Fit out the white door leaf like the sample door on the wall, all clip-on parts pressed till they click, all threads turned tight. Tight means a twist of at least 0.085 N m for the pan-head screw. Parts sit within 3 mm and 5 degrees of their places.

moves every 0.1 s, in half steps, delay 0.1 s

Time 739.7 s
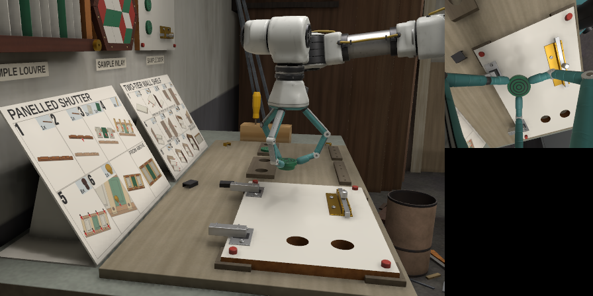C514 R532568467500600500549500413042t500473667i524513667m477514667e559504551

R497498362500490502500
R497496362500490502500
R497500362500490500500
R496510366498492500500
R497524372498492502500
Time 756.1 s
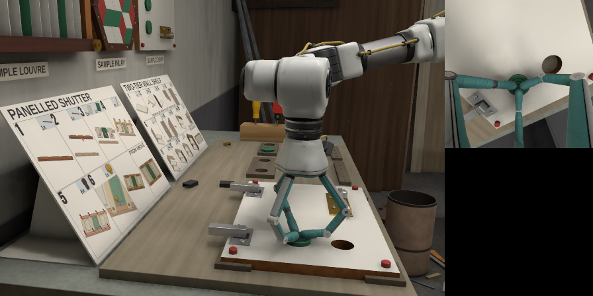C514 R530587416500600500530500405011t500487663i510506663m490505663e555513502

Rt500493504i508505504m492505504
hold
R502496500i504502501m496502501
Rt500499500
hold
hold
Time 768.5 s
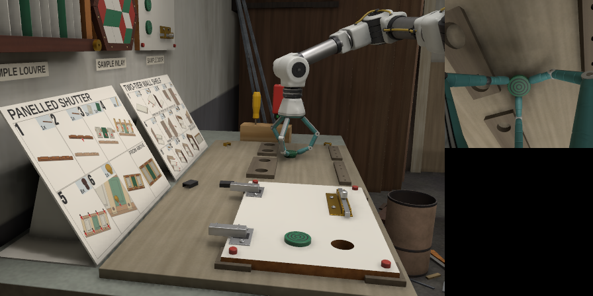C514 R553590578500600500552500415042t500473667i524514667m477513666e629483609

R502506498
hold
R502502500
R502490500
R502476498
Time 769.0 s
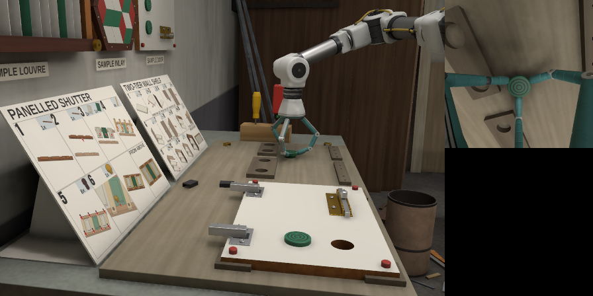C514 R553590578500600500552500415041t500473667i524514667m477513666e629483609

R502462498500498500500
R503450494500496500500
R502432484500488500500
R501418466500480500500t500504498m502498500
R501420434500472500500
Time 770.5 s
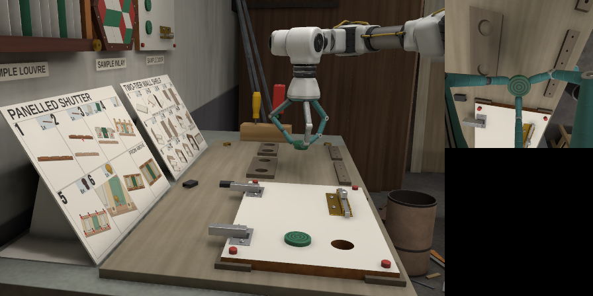C514 R551571527500600500588500452042t500473667i524514667m476513667e602494600

R499496359500464500500
R501496361500464500500
R501498361500466500500
R501498361500466502500
R499498359498466502500
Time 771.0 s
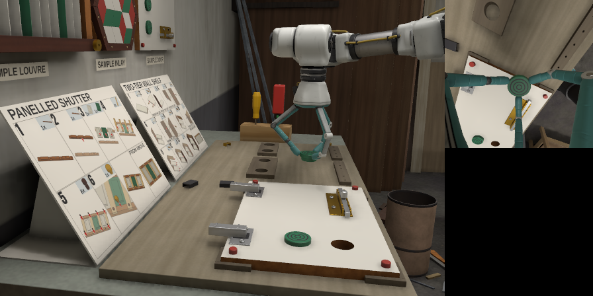C514 R551571497501600500597500476042t500473667i524514667m476513667e578503581

R499498361498466502500e425516383
R501498361498466500500
R501496361500464502500
R501498361500464502500t500503499i496497499m504498498
R499496361500464502500
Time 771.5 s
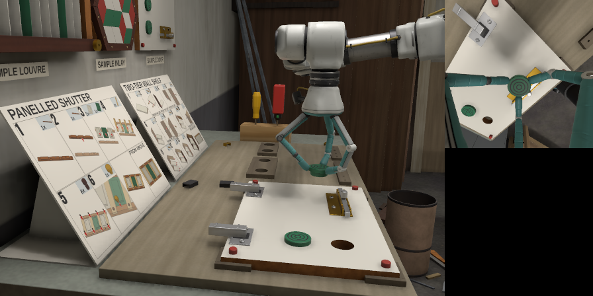C514 R550571464500600500600500505042t500473667i524514667m476513667e561507554

R501498361500466500500
R501498361498466500500
R501498361498466502500
R499504361498466502500
R500514365500466502500
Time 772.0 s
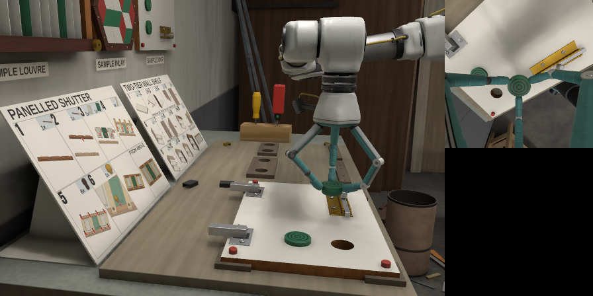C514 R549571437501600500596499528042t500473667i524514668m477513667e553508525

R502534385500468502500
R500550411498472502500
R501556446498478502500
R502550472498484502500
R501532490
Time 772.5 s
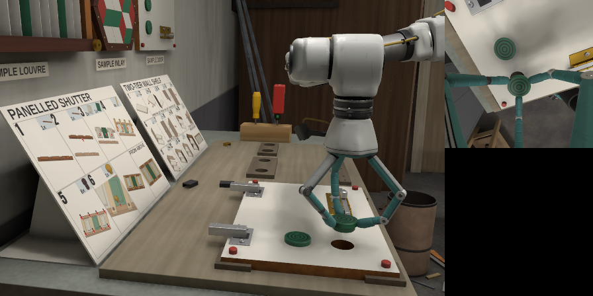C514 R549580414500600500587500550042t500473667i524514668m477513667e554510503

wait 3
R504498499500500500500
Rm502498499
hold
R504500501
hold
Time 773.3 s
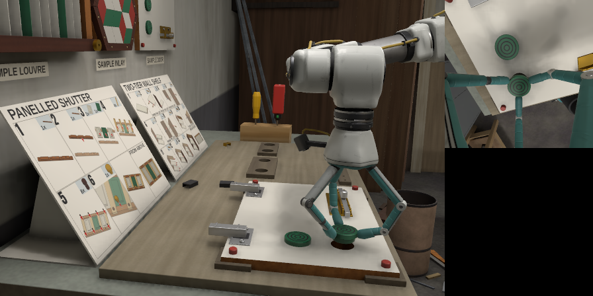C514 R549583413500600500585500552042t500473667i524514668m477513667e554512502

hold
R504498499
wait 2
R502500498
R500504498
R500510498
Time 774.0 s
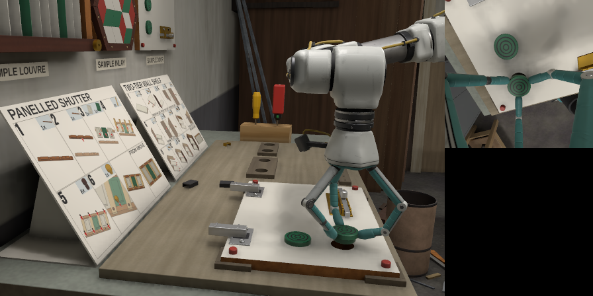C514 R549583413500600500585500552042t500473667i524514668m476513667e554512502

R500512500
R502512500
R502512500
R502512498
R502512498
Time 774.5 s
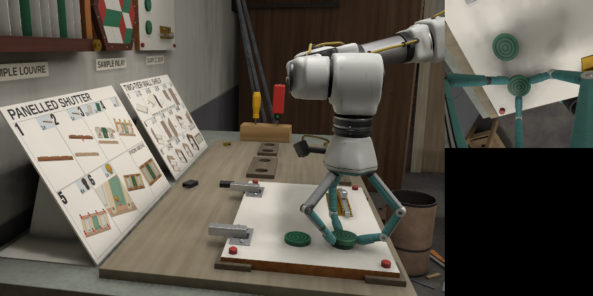C514 R549586413500600500585500552042t500473667i524514668m476513667e555514502

R502496498
hold
hold
hold
hold
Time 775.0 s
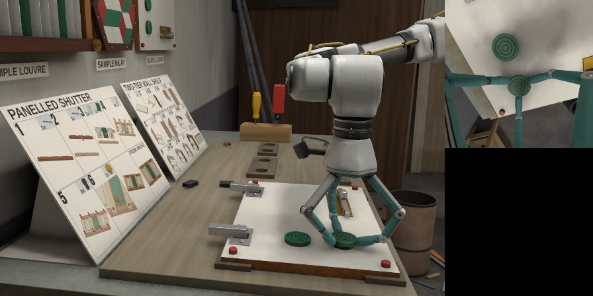C514 R549586413500600500585500552042t500473667i524514668m476513667e555514502

Ri495497498m502498500
hold
R502496498
R502494498
R504494499
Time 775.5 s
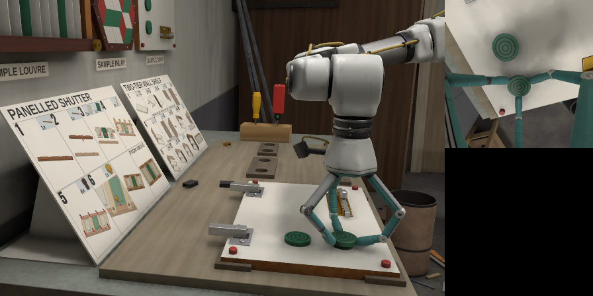C514 R549586413500600500585500552042t500473667i524514667m476513668e555514502

hold
hold
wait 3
Ri497497498m504498498
R502498500
hold
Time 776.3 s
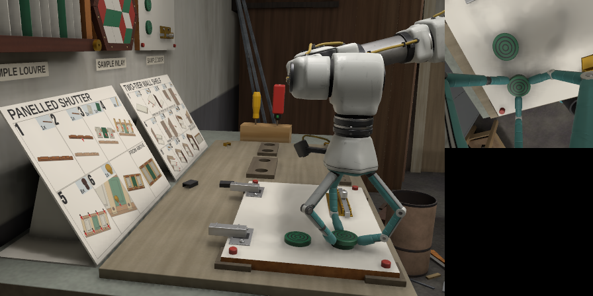C514 R549586413500600500585500552042t500473667i523514667m476513668e555513502

hold
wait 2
R502504498
R502508498
R502512498
R504510499
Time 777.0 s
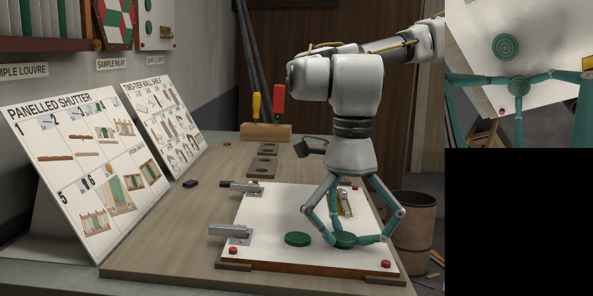C514 R549586413500600500585500552042t500473667i524514667m477513667e555514502

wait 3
Rt500502500i497498499m502498500
Rt500501500i499499500m501499500
Rt500499500i501500500m499500500
Ri501501500m499501500
Rt500498500i501501500m498501499
Rt500498502i501501502m498501501
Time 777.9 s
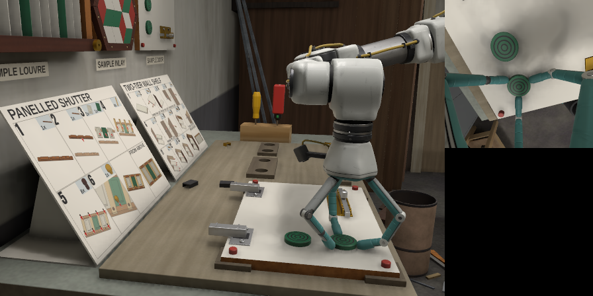C514 R549588413500600500585500552045t500471667i526514667m475514667e555515502

Ri501501502
hold
R502498498
R502488498
R502478498t500499501
R502478498m500501501
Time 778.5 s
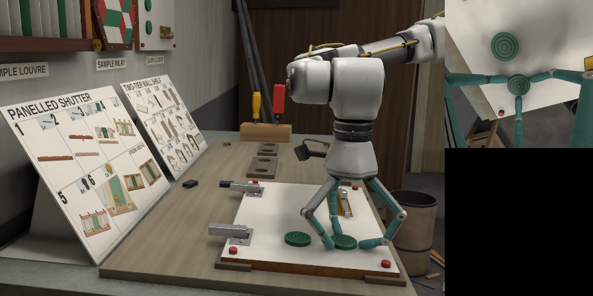C514 R549587413500600500585500552048t500469669i527515669m474515668e555514502

R502486500
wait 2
Rm499500500
Rt500503498i498499498m502499498
Rt500505498i496498498m504497498
hold
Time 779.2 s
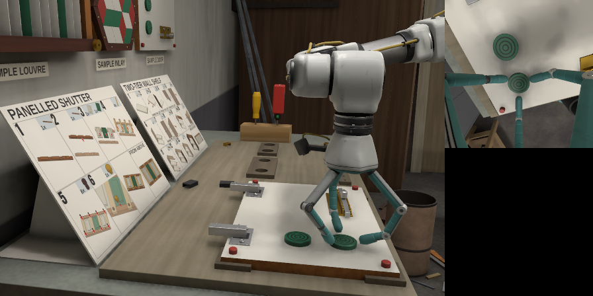C514 R549585413500600500585500552048t500470669i526515669m474515669e555513502

Rt500505500i495497500m504497500
Rt500505500i496497500m504498500
Rt500503499i497498499m503499499
Rt500501500i498499500m502500500
Ri499500500m501500500
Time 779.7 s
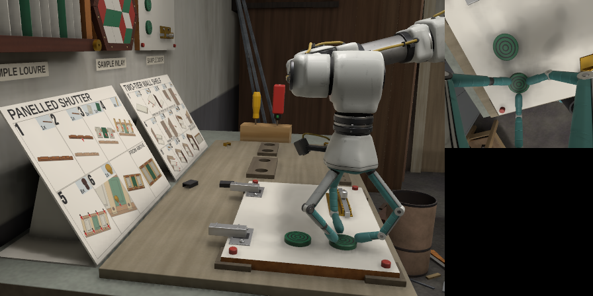C514 R549585413500600500585500552032t500478668i519511667m481512667e555513502

hold
R502502498
R502508498
R504514501
R504518501
R504524501
R504530501t500500501
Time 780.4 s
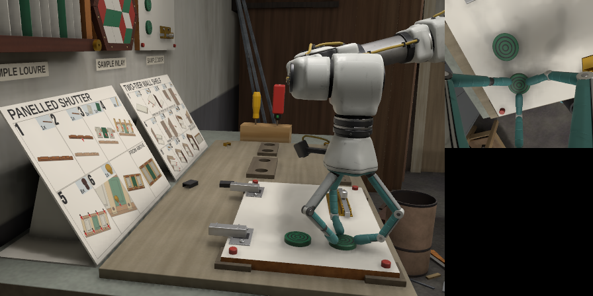C514 R549586413499600499585501552031t500478667i519511667m481511667e555514502

R504532501502500498500t500500501
R504534501t500502501i497498500m503497500
Rt500502501m503497500
R504530501
R506518503
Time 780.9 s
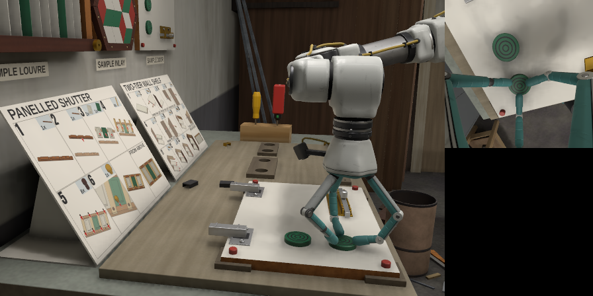C514 R548587413499600499585501552028t500479664i517511664m483511665e555514502

R506504503
R508488503
R506474503
R506472501t500502501i499499500
Rt500498502i503501502m497502502
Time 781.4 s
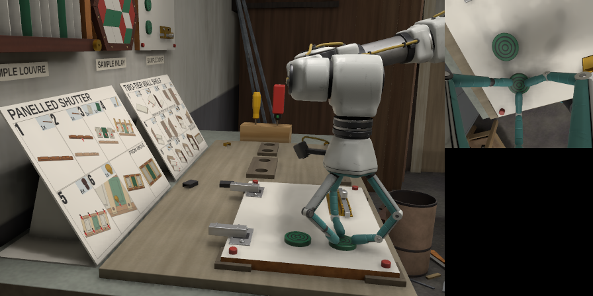C514 R549586413500600500585500552025t500480666i516510666m484509666e555514502

hold
hold
Rt500499500i501501500
hold
R502492500t500494500i505503500m494503500
R502484500t500489508i510506508m490506508
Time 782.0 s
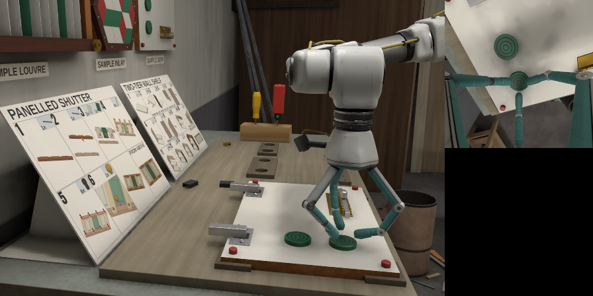C514 R549583413500600500585500552030t500478668i519511668m481511667e554512502

R502472498t500484523i514508523m486508523
R502462498t500485529i514508529m487508529
R502452502
R500442512t500496508i503502509m497502509
R494442542500498500500i500500502
